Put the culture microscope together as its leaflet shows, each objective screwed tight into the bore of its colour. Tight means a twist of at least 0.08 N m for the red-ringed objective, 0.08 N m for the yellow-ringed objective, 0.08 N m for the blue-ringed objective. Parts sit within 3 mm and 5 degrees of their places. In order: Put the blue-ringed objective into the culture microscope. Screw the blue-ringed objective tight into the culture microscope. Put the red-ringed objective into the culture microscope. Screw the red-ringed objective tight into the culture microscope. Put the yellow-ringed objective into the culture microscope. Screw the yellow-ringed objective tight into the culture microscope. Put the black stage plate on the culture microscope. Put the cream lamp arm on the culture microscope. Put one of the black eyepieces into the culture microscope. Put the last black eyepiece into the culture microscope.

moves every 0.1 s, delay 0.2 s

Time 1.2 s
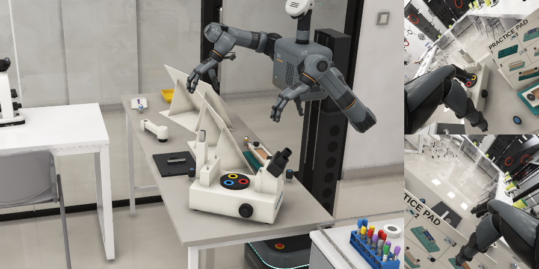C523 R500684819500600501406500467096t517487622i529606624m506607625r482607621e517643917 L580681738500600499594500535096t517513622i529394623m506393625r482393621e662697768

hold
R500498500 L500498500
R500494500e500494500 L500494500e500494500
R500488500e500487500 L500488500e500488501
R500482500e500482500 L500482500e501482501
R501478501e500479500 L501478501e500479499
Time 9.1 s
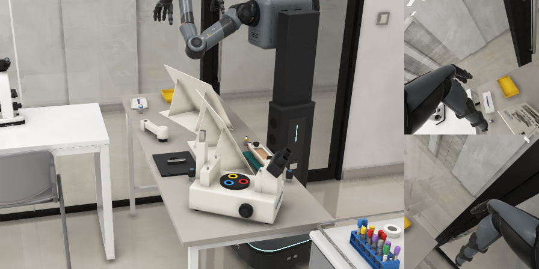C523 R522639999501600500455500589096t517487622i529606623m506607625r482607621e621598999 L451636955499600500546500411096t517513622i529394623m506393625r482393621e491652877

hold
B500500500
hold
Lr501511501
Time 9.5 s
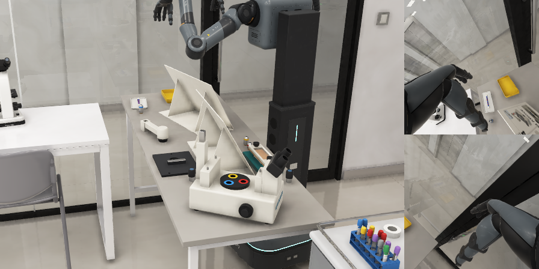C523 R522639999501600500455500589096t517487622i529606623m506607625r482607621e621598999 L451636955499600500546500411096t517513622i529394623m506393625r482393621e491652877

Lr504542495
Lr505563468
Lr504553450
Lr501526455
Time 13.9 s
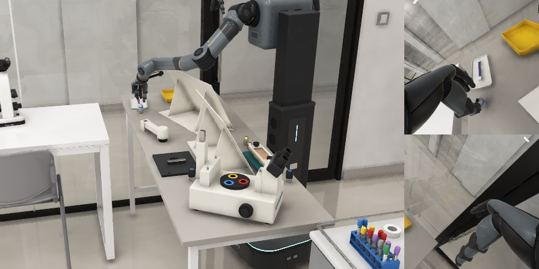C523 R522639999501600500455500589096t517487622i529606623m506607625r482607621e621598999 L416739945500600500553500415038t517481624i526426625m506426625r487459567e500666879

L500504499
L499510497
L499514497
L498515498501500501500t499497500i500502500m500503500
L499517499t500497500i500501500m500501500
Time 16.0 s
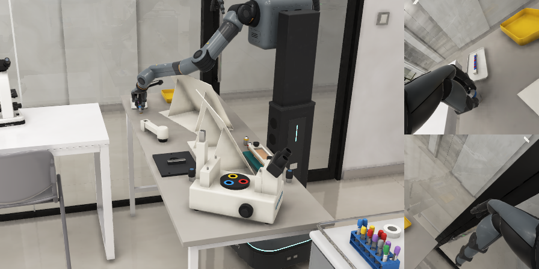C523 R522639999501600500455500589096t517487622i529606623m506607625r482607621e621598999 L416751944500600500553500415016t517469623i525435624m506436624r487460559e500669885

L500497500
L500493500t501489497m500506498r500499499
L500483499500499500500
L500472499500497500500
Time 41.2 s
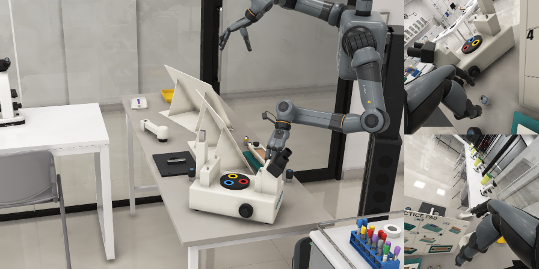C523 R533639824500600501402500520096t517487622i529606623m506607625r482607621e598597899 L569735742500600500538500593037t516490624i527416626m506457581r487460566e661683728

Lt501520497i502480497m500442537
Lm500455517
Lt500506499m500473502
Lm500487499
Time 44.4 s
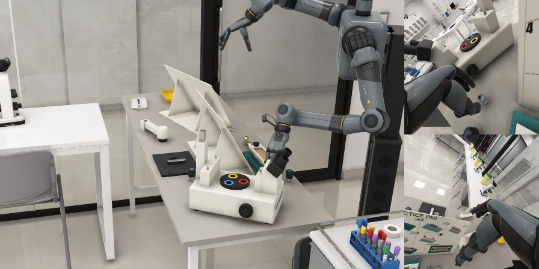C523 R533639824500600501402500520096t517487622i529606623m506607625r482607621e598597899 L569738742500600500538500593035t517478623i526426625m506426624r487460565e661683729

L500503500
L499508500
L498512500
L497514499
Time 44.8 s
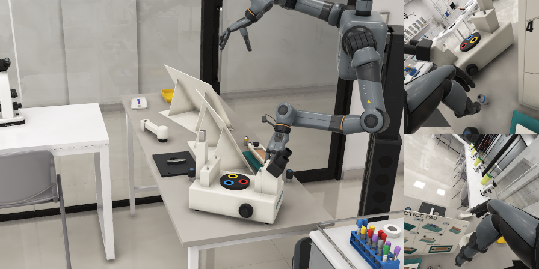C523 R533639824500600501402500520096t517487622i529606623m506607625r482607621e598597899 L569741742500600500538500593037t517480623i526426625m506426624r487460567e661683729

L498516499t500499500
L499517500t500495500i500502500m500502500r500500499e497501499
L500516501t500498500r500500501
L500511500t500496500i500504500m500504500r500500501
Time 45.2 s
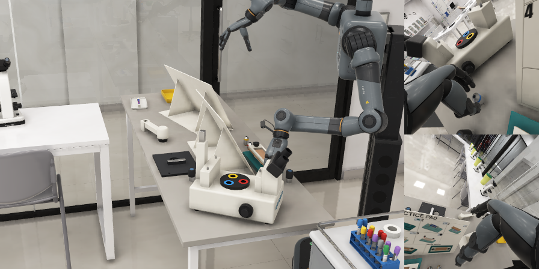C523 R533639824500600501402500520096t517487622i529606623m506607625r482607621e598598899 L568747742500600500538500593036t517479623i526427625m506427624r487460567e659684730

L500505500i500501500m500501500r500500501
L500502500t500493499i500503499m500503499r500500497
Lt500501500i500499500m500499500r500500499
Lt500497500i500502500m500502500r500500499
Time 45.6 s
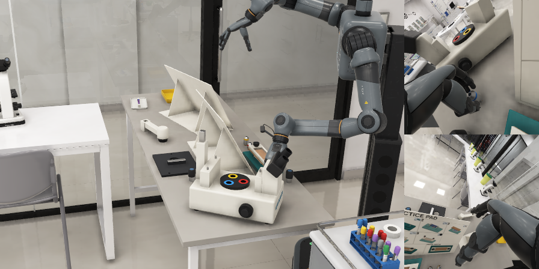C523 R533639824500600501402500520096t517487622i529606623m506607625r482607621e598598899 L568750742500600500538500593029t517475623i526430624m506430624r487460567e659684730

Lt499501501i500500501m500501501r500500501
Lt500497500i500504500m500504500r500500501
Lt500497500i500504500m500504500
Lt500496500i500505500m500505500
Lt500497500i500504500m500504500
Lt500497500i500505500m500499500
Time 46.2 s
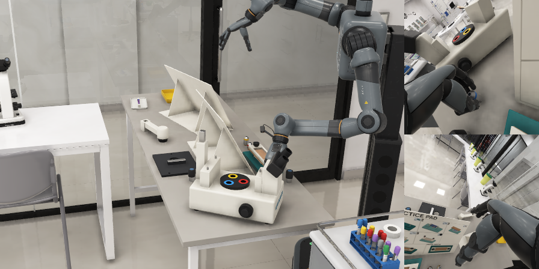C523 R533639824500600501402500520096t517487622i529606623m506607625r482607621e598598899 L568750742500600500538500593022t517472623i525434624m506434624r487460567e659684730

Lt500501500i500505500m500499500
Li500505500
Lt500497499i500501499m500502499
Lt501490498i500501499m500505499r500500498
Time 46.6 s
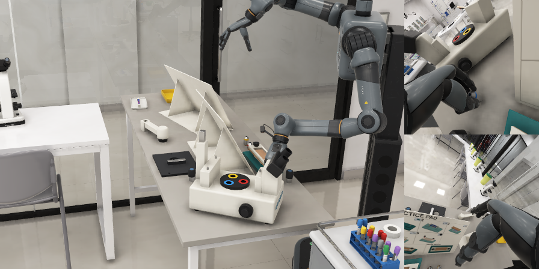C523 R533639824500600501402500520096t517487622i529606623m506607625r482607621e598598899 L568750742500600500538500593019t517471624i525438625m506434625r487460567e659684730

Lm500504499r500500497
Lt500494498
Lt500494498i500503499m500504498r500500497
Lt500493498i500504499m500505498r500500497
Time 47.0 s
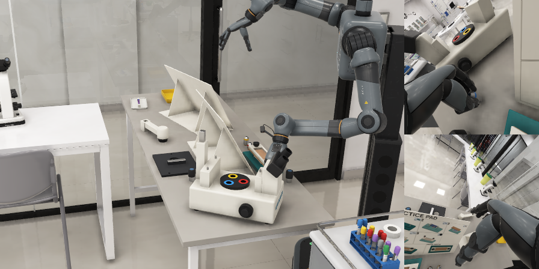C523 R533639824500600501402500520096t517487622i529606623m506607625r482607621e598598899 L568750742500600500538500593016t517469623i525438624m506434625r487460564e659684730

hold
Lr500500497
hold
L501498500
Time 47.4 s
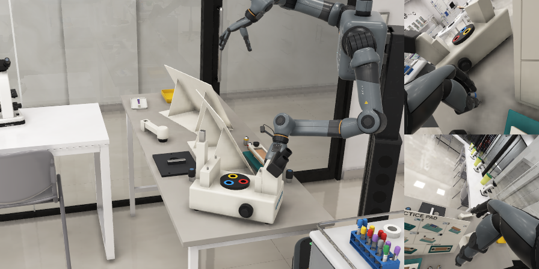C523 R533639824500600501402500520096t517487622i529606623m506607625r482607621e598598899 L568750742500600500538500593016t517469623i525439624m506435624r487460560e659684730

L501495500r500499498
L500488499
L499478499500499500500
L495467495500497500500r500499498
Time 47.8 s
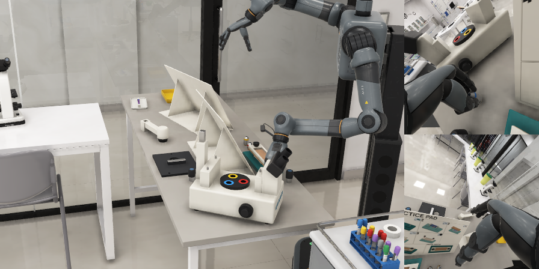C523 R533639824500600501402500520096t517487622i529606623m506607625r482607621e598598899 L568748742500600500538500593016t517469623i525439624m506435624r487459558e659684730

L489459487500494500500t501491498m500505498e491499496
L482457480500492500500t501490498i500504499m500506498r500499499e483500496
L477460475500492500500t501489497i500505498e476501497
L473464471500492499500m500507498r500499500e472501497
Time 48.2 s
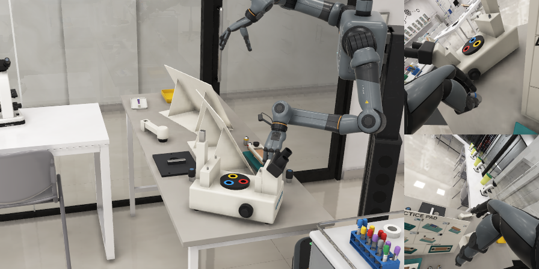C523 R533639824500600501402500520096t517487622i529606623m506607625r482607621e598597899 L562729736499600500529500596015t517469623i525439624m506435624r487458557e656684729

L471467469499492499500t501489497e468499497
L470469468499491500500m500508497e466497496
L470472467500491500500e464495495
L468474465500492500500
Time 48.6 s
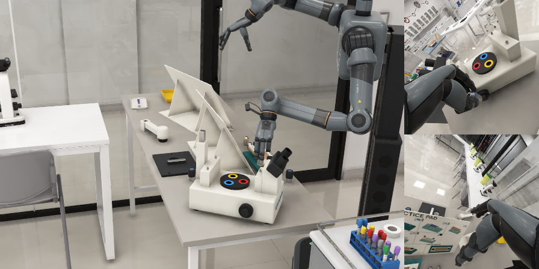C523 R533639824500600501402500520096t517487622i529606623m506607625r482607621e598597899 L550715722500600500516500599015t517468623i525439624m506435624r486457557e643683727

L467476464499492500500
L466480464499492500500
L465484463500492500500
L466493464500492500500
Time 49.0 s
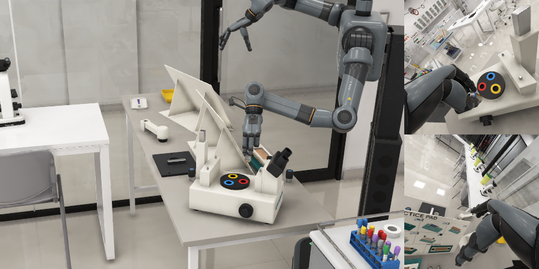C523 R533639824500600501402500520096t517487622i529606623m506607625r482607621e598597899 L535706707500600500503500600015t517468623i525439624m506435624r486457557e626679726

L467505465499491500500e466482498
L475518474499493501500
L487526487499496501500
L497527496
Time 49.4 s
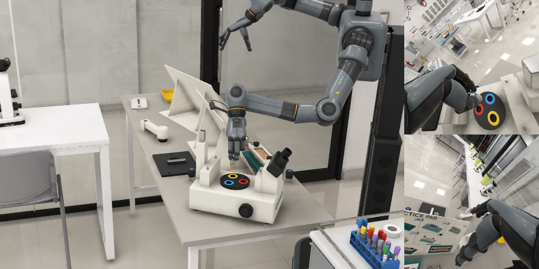C523 R533639824500600501402500520096t517487622i529606623m506607625r482607621e598598899 L524708694501600501493499600015t517468623i525439624m506435624r486457557e611672726

L501521500
L501513501
L501507501
hold
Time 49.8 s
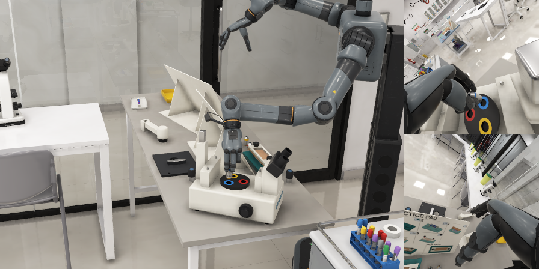C523 R533639824500600501402500520096t517487622i529606623m506607625r482607621e598598899 L523717693500600500491500600015t517468623i525439624m506435624r486457557e611673727

L500501500
hold
hold
hold
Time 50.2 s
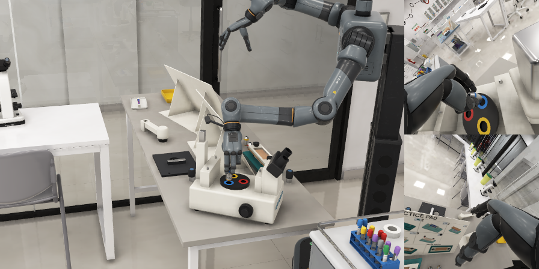C523 R533639824500600501402500520096t517487622i529606623m506607625r482607621e598598899 L523718693500600500491500600015t517468623i525439624m506435624r486457557e611673728

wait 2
Le498503508
L500499500e497507517
Le495509521
Le495508520
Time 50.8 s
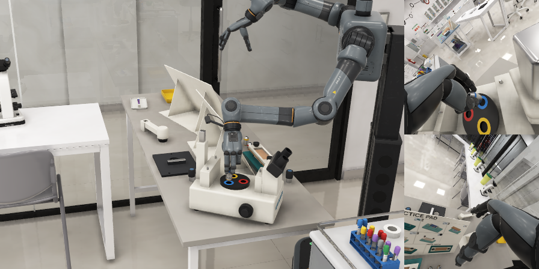C523 R533639824500600501402500520096t517487622i529606623m506607625r482607621e598597899 L523718693500600500491500600015t517468623i525439624m506435624r486457557e610675731

hold
hold
hold
L500503501501499499500
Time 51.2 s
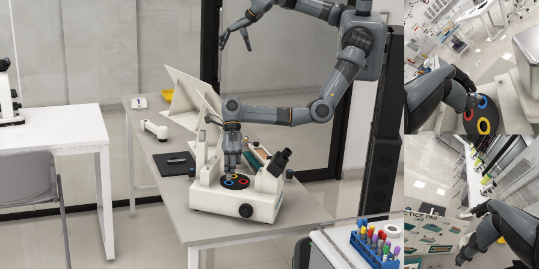C523 R533639824500600501402500520096t517487622i529606623m506607625r482607621e598597899 L523718693500600500492500600015t517468623i525439624m506435624r486457557e609677736

L499505502
L498506503502500498500
L498506503502500498500
L500505501
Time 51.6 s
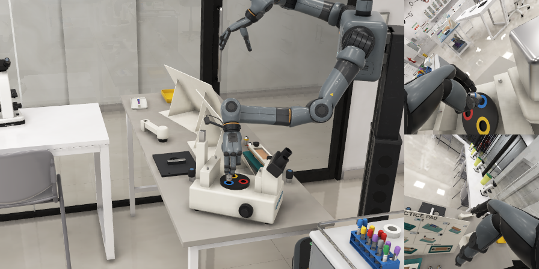C523 R533639824500600501402500520096t517487622i529606623m506607625r482607621e598597899 L522719694501600501491499600015t517468623i525439624m506435624r486457557e608676737

L502505499
L503505497
L502505497500501499500
L501504499500507499500
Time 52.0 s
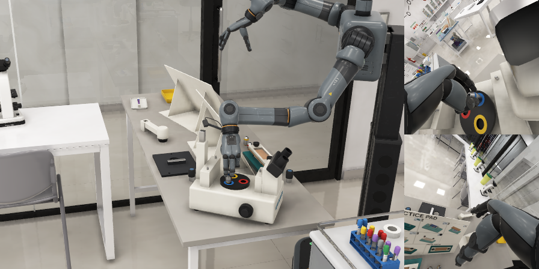C523 R533639824500600501402500520096t517487622i529606623m506607625r482607621e598597899 L522722694503600503491498600015t517468623i525439624m506435624r486457557e608676737

L501503500500516500500i500503500
L501503500500531501500
L501503501501544500500
L502503501500552500500
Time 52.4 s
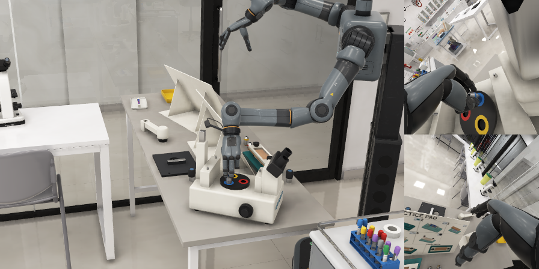C523 R533639825500600501402500520096t517487622i529606623m506607625r482607621e598597899 L522723694504600502516498599014t517469623i525440624m506436624r486457557e614678734

L502503500500554501500
L503502500500555501500e535489466
L503502499500555500500
L503503499500556500500
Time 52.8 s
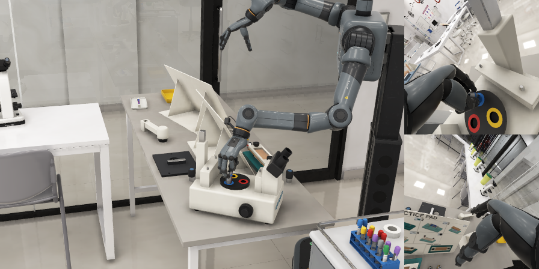C523 R534639825500600501402500520096t517487622i529606623m506607625r482607621e598597899 L523723695505600499574497567014t518469623i525440624m506436624r486457557e630678722

L503503499501555501500
L503503498501553501500t499488496
L502502498501550501500
L501502498501537501500
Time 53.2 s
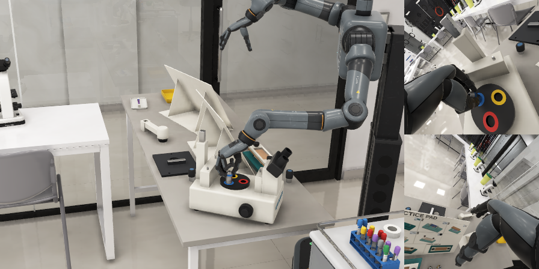C523 R534639824500600501402500520096t517487622i529606623m506607625r482607621e598597899 L524723695502600495598497483014t518469623i525439624m506436624r486457557e633666707

L500502498500523501500
L499502499500512500500
L499502499500505499500
L499502498500502500500
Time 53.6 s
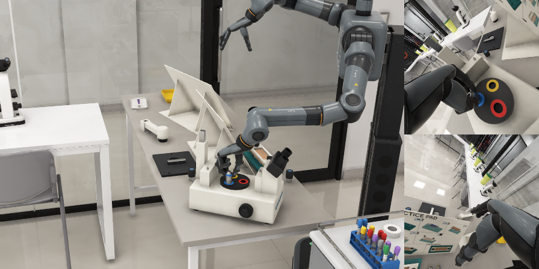C523 R534639824500600501402500520096t517487622i529606623m506607625r482607621e598597899 L524723695500600495584497446014t518469623i525439624m506436624r486457557e627661705

L499502499500501500500
hold
Lt498489497
L499502498501501500500t498491498i500503499m500505498
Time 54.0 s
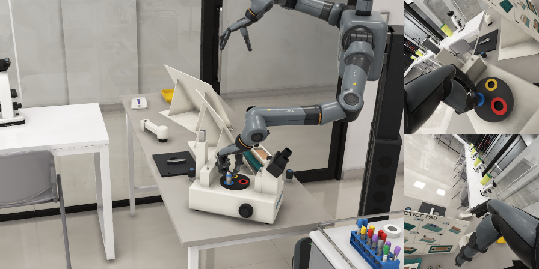C523 R534639824500600501402500520096t517487622i529606623m506607625r482607621e598597899 L524723695500600495583497445014t518469623i525439624m506436624r486457557e627660705

L499501497503503500500t499497500i500501500m500502500
L499499496505504500500t500501500i500499500m500499500
L499499496504496500500i500498500m500499500
L499500497501484500500t500502500i500498500m500498500
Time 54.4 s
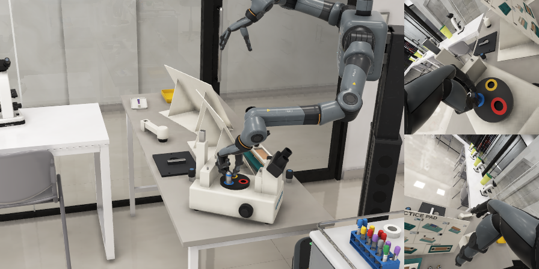C523 R533639825500600501402500520096t517487622i529606623m506607625r482607621e598597899 L524722694500600500582500443017t518470624i525438625m506435624r486457557e625660706

L500501499500470499500t500502500i500498500m500498500
L501500500500459499500t500504500i500495500m500495500r500501502e527516504
L501500501500454500500t499505500i501494499m500497500r500501505
L499499501499451501500i501494499r500503507
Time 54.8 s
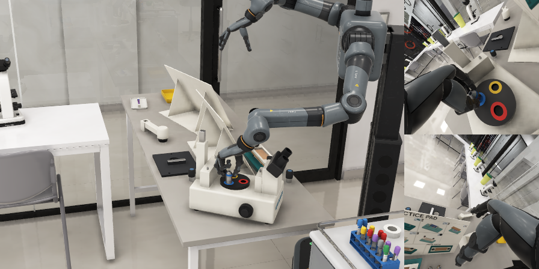C523 R533639824500600501402500520096t517487622i529606623m506607625r482607621e598597899 L524723694501600500598499479023t518473623i525434625m506433624r486457557e633664706

L498500501499449500500t499502500m500499500r500502507
L498500501500446500500i500499500r500501505
L498500501499444499500i500501500r500500503
L498501501499443499500
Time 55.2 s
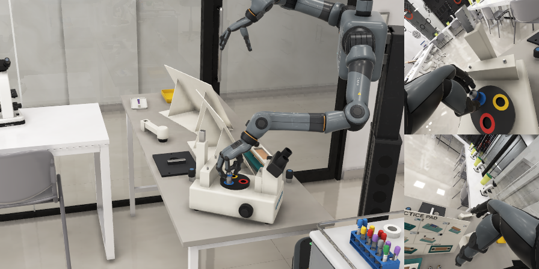C523 R533639824500600501402500520096t517487622i529606623m506607625r482607621e598598899 L524722694500600501586500552030t517476623i526428624m506430624r487460565e635676717

L498501501499444499500t500495500i500503500m500504500r500500501
L499500501499446498500i499508500
L499500501499455498500i499509500m500504500
L499500501499468499500t500501500i500503500m500504500
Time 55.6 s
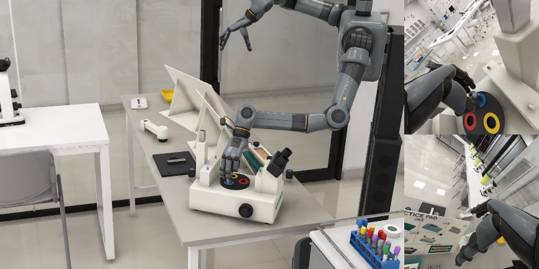C523 R533639824500600501402500520096t517487622i529606623m506607625r482607621e598598899 L523722694499600500520500598025t517474624i525432624m506433624r487460567e618680733

L501500501500486499500i500503500m500504500
L501500500500505499500t501500500i500499500m500499500
L502500500500523499500t501494499i500502500m500501499r500500499
L502499500500539500500t501488497i500504499m500504498r500500497e537506478
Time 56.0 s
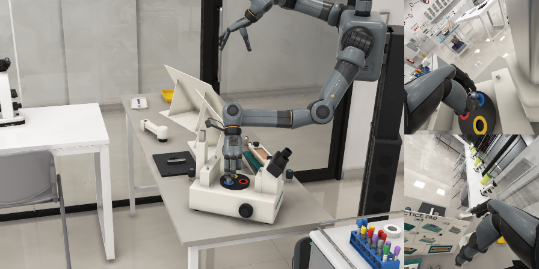C523 R533639824500600501402500520096t517487622i529606623m506607625r482607621e598598899 L523723694499600500496500600021t517474624i525437624m506436625r487460567e612679737

L502499500500550501500t501485496i499506498m500506498
L502500500500555501500r500500497
L502499499500556501500i500506499r500500497e538489463
L502499499500557501500r500500497
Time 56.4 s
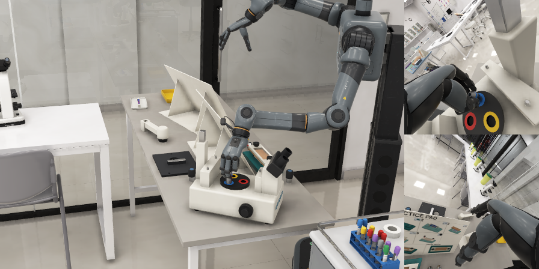C523 R533639825500600501402500520096t517487622i529606623m506607625r482607621e598597899 L523723694500600500560500580016t518470623i525438624m506437624r487460564e628680726

L502499498500556501500m500505498r500500497
L502500498501552501500r500500497
L502500498501550500500
L502500498500549500500t499489497i500506498r500499498
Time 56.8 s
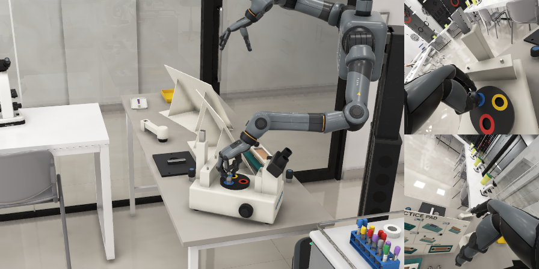C523 R533639824500600501402500520096t517487622i529606623m506607625r482607621e598598899 L524723694500600500599500511015t518469623i525438625m506437624r487460560e636669710

L501500498501546501500t499492498i500505498m500504499e474480491
L500499498501536501500t500497499i500502499m500502499r500500501
L500499499501523501500t500501500i500499500m500499500
L500499499500505500500t500501500
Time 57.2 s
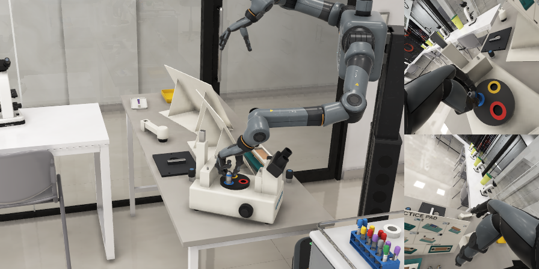C523 R533639824500600501402500520096t517487622i529606623m506607625r482607621e598598899 L524723694500600500585500447016t518470623i525437624m506436624r487459559e627660705

L500499499500487500500t500502500i500498500m500498500
L501500499500469499500t500502500i500498500m500498500e523515505
L501500500500457499500t500504500i500496500m500496500e526524512
L500500500500452500500t500503500
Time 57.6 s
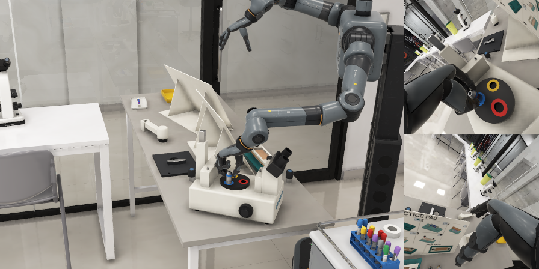C523 R533639824500600501402500520096t517487622i529606623m506607625r482607621e598597899 L524723694501600500593499463021t518472623i525434625m506434624r487459560e630662705

L499499500500450501500i500498500
L498500501500448500500m500501500e500532534
L497500501499446499500m500501500
L498500501499444499500i500498500m500500501r500500503
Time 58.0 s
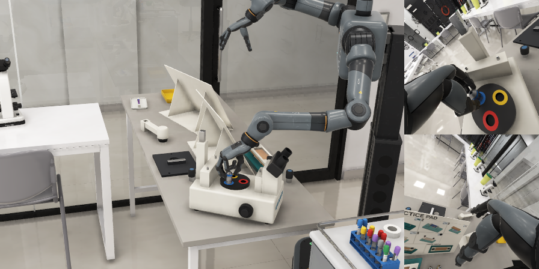C523 R533639824500600501402500520096t517487622i529606623m506607625r482607621e598597899 L524722693500600501594500535026t518474623i525431625m506431624r487459560e636674715

L498500502499443499500t499501501i500501500r500500507
L498501502499444499500t499497501i499505500m500504501
L498500501499447499500m500505500
L499500501499456499500t499495500i499506500m500506500
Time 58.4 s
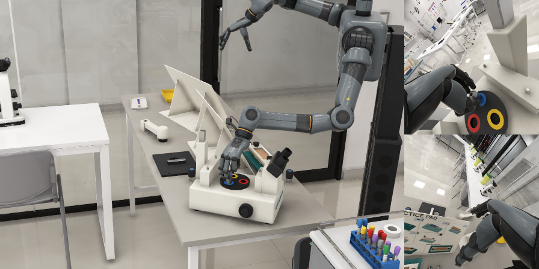C523 R533639824500600501402500520096t517487622i529606623m506607625r482607621e598597899 L523723694499600501537500593026t517475624i525432625m506432625r487460565e622681732

L500500501499470498500t500498499i500501499m500501499
L500500501500488498500t500495498i500502499m500501499r500500499
L500500500500506499500t501490498i500504499m500504498r500500497e505500494
L501500500500524500500t501489498i500505499m500506498
